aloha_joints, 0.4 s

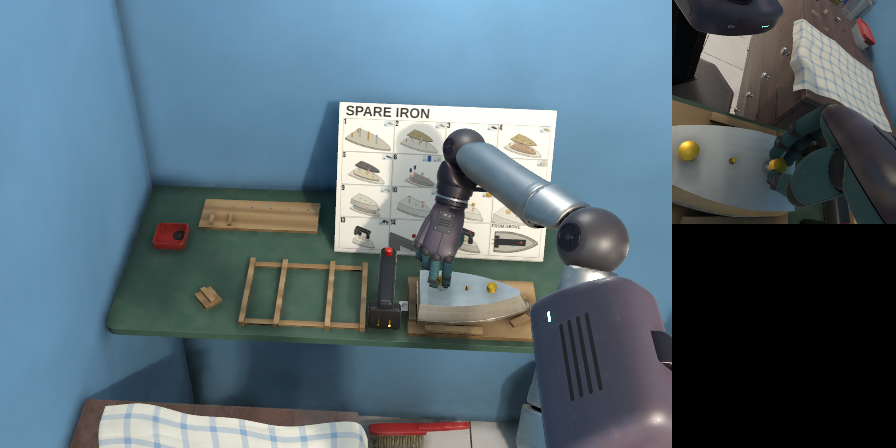R joints 57 43 42 69 -1 103 -134, 456 -210 932, 0 0 -100, -44 90 0, 10, tips 16 34 124, 24 58 125, 6 59 125, -10 43 56, -22 42 51. Torso joints 545. Base. Camera -202 623 2014, 56 -48 -67, -66 -75 0
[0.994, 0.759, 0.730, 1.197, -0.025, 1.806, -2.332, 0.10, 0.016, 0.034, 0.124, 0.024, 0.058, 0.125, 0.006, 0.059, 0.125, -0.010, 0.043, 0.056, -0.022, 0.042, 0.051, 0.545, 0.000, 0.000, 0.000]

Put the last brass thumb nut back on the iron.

[1.002, 0.758, 0.728, 1.218, -0.027, 1.788, -2.339, 0.00, 0.016, 0.044, 0.121, 0.023, 0.052, 0.124, 0.006, 0.054, 0.123, -0.011, 0.042, 0.056, -0.021, 0.041, 0.051, 0.545, 0.000, 0.000, 0.000]
